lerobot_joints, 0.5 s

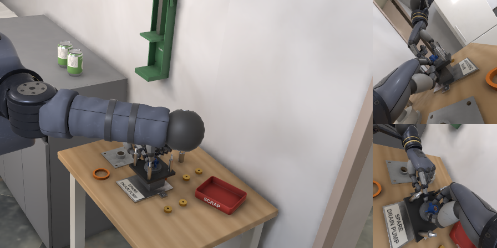R joints 93 48 -122 113 47 -33 52, 498 -135 96, 0 0 -100, 78 63 0, 14, tips 15 26 124, 15 67 126, 6 43 74, -10 40 66, -21 39 60. L joints 37 20 -58 67 126 -49 -96, 510 -56 36, 3 -66 -75, -3 75 -66, 0, tips 32 -78 95, 28 -110 121, 6 -40 64, -10 -38 59, -22 -37 55. Torso joints 788. Camera -303 -1082 958, 61 62 -50, 76 -64 12
{"right_j1.pos": 92.9, "right_j2.pos": 47.9, "right_j3.pos": -121.9, "right_j4.pos": 113.2, "right_j5.pos": 46.9, "right_j6.pos": -32.7, "right_j7.pos": 51.6, "right_grip.pos": 15, "right_thumb_x.pos": 14.8, "right_thumb_y.pos": 26.2, "right_thumb_z.pos": 124.0, "right_index_x.pos": 15.1, "right_index_y.pos": 67.0, "right_index_z.pos": 125.6, "right_middle_x.pos": 6.4, "right_middle_y.pos": 43.5, "right_middle_z.pos": 74.3, "right_ring_x.pos": -9.8, "right_ring_y.pos": 40.3, "right_ring_z.pos": 66.1, "right_little_x.pos": -20.9, "right_little_y.pos": 38.7, "right_little_z.pos": 60.0, "left_j1.pos": 37.3, "left_j2.pos": 19.8, "left_j3.pos": -57.5, "left_j4.pos": 66.6, "left_j5.pos": 126.4, "left_j6.pos": -49.2, "left_j7.pos": -95.6, "left_grip.pos": 0, "left_thumb_x.pos": 32.4, "left_thumb_y.pos": -78.0, "left_thumb_z.pos": 94.7, "left_index_x.pos": 28.4, "left_index_y.pos": -110.4, "left_index_z.pos": 121.4, "left_middle_x.pos": 5.7, "left_middle_y.pos": -40.4, "left_middle_z.pos": 63.8, "left_ring_x.pos": -9.6, "left_ring_y.pos": -37.6, "left_ring_z.pos": 59.2, "left_little_x.pos": -21.5, "left_little_y.pos": -37.5, "left_little_z.pos": 54.7, "t1.pos": 787.9}

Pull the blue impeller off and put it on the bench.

{"right_j1.pos": 92.9, "right_j2.pos": 48.1, "right_j3.pos": -122.3, "right_j4.pos": 112.6, "right_j5.pos": 47.4, "right_j6.pos": -31.8, "right_j7.pos": 50.8, "right_grip.pos": 8, "right_thumb_x.pos": 14.8, "right_thumb_y.pos": 30.2, "right_thumb_z.pos": 124.0, "right_index_x.pos": 15.1, "right_index_y.pos": 61.0, "right_index_z.pos": 125.6, "right_middle_x.pos": 6.3, "right_middle_y.pos": 43.4, "right_middle_z.pos": 74.3, "right_ring_x.pos": -9.9, "right_ring_y.pos": 40.4, "right_ring_z.pos": 66.1, "right_little_x.pos": -21.1, "right_little_y.pos": 39.1, "right_little_z.pos": 59.6, "left_j1.pos": 37.9, "left_j2.pos": 19.5, "left_j3.pos": -58.8, "left_j4.pos": 66.8, "left_j5.pos": 125.0, "left_j6.pos": -47.8, "left_j7.pos": -94.1, "left_grip.pos": 0, "left_thumb_x.pos": 32.6, "left_thumb_y.pos": -78.7, "left_thumb_z.pos": 94.0, "left_index_x.pos": 28.2, "left_index_y.pos": -109.1, "left_index_z.pos": 121.6, "left_middle_x.pos": 5.7, "left_middle_y.pos": -40.4, "left_middle_z.pos": 63.7, "left_ring_x.pos": -9.6, "left_ring_y.pos": -37.7, "left_ring_z.pos": 59.0, "left_little_x.pos": -21.3, "left_little_y.pos": -37.5, "left_little_z.pos": 54.7, "t1.pos": 787.7}
